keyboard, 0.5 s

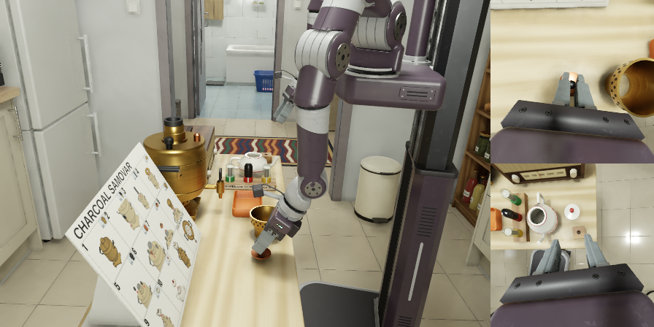R 137 423 1476, -49 87 -5, -11 0 99, 46. L 49 569 845, -48 86 15, 29 0 96, 14. Base. Camera 608, 1 38 92, 100 -2 0

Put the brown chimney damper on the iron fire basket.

L> a26 r88 w27 e5 x14
